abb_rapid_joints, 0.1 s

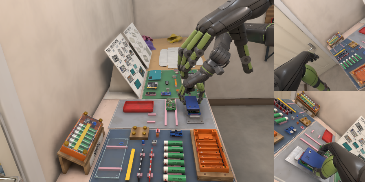R joints 87 61 -101 135 -139 73 -97, 411 -196 896, 1 1 -100, 100 1 1, 46, tips 14 17 124, 23 78 125, 6 78 125, -10 42 56, -22 42 51. L joints 127 63 -82 110 93 -98 48, 418 274 1214, 0 0 -100, -100 0 0, 96, tips 15 12 123, 21 -106 124, 4 -106 125, -13 -107 122, -28 -104 102. Torso joints 394. Base. Camera 507 700 1368, 14 -90 -42, -99 -12 -7
T_ROB_R: MoveAbsJ [87.0,61.2,-101.4,135.0,-138.7,72.9,-96.6], vmax, fine, tool0;
T_ROB_R: g_MoveTo 46.2;
T_ROB_R: Set_thumb [14.4,16.7,124.2];
T_ROB_R: Set_index [23.5,77.7,125.4];
T_ROB_R: Set_middle [6.3,78.0,125.2];
T_ROB_R: Set_ring [-10.0,42.0,56.2];
T_ROB_R: Set_little [-21.9,41.8,51.1];
T_ROB_L: MoveAbsJ [126.5,62.5,-81.5,110.3,92.7,-97.6,48.0], vmax, fine, tool0;
T_ROB_L: g_MoveTo 96.0;
T_ROB_L: Set_thumb [15.1,12.0,123.1];
T_ROB_L: Set_index [21.1,-105.7,124.2];
T_ROB_L: Set_middle [4.0,-106.2,125.3];
T_ROB_L: Set_ring [-12.5,-106.9,121.5];
T_ROB_L: Set_little [-28.1,-104.4,102.2];
Set_torso [394.4];
Set_base [0.0,0.0,0.0];

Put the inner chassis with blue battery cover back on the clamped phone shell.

T_ROB_R: MoveAbsJ [86.3,61.7,-101.8,135.8,-139.4,73.1,-96.2], vmax, fine, tool0;
T_ROB_R: g_MoveTo 31.7;
T_ROB_R: Set_thumb [16.2,42.7,118.2];
T_ROB_R: Set_index [22.4,63.8,123.3];
T_ROB_R: Set_middle [5.5,64.9,121.8];
T_ROB_R: Set_ring [-10.5,41.5,56.8];
T_ROB_R: Set_little [-21.6,41.8,51.0];
T_ROB_L: MoveAbsJ [126.5,62.5,-81.6,110.2,92.6,-97.6,48.0], vmax, fine, tool0;
